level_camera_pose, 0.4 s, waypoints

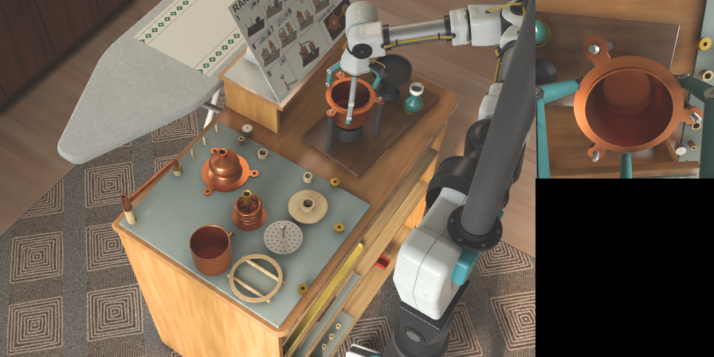R 167 1483 1300, -3 100 -1, -93 -3 -37, 103, tips 0 -54 199, 51 33 199, -50 32 200. Base. Camera 1615, -3 81 58, 100 4 0
R542871575497600499407497463103t500500500i500500500m500500500 B500500500

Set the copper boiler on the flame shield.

R542872575497600499407497463088t501516500i466484496m532487496
